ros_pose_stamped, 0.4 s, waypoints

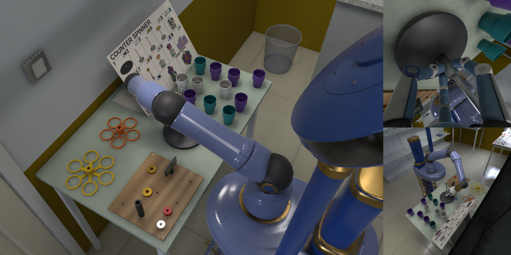R 470 -158 60, -57 -23 -79, -73 -30 61, 19, tips 0 -14 143, 22 6 146, -16 0 144. Base. Camera -27 550 1156, 33 -51 -79, -86 -51 -2
pose: {position: {x: 0.4701, y: -0.1583, z: 0.0598}, orientation: {x: 0.786, y: -0.528, z: -0.179, w: 0.268}}
gripper: {position: 0.0190}
thumb: {thumb_x: 0.0000, thumb_y: -0.0138, thumb_z: 0.1426}
index: {index_x: 0.0218, index_y: 0.0058, index_z: 0.1455}
middle: {middle_x: -0.0162, middle_y: -0.0002, middle_z: 0.1436}
base: {forward: 0.0000, left: 0.0000, turn_left: 0.000}

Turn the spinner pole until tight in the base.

pose: {position: {x: 0.4671, y: -0.1601, z: 0.0588}, orientation: {x: 0.786, y: -0.527, z: -0.179, w: 0.270}}
gripper: {position: 0.0241}
thumb: {thumb_x: 0.0000, thumb_y: -0.0158, thumb_z: 0.1426}
index: {index_x: 0.0231, index_y: 0.0089, index_z: 0.1455}
middle: {middle_x: -0.0187, middle_y: 0.0029, middle_z: 0.1441}
base: {forward: 0.0001, left: 0.0001, turn_left: 0.000}
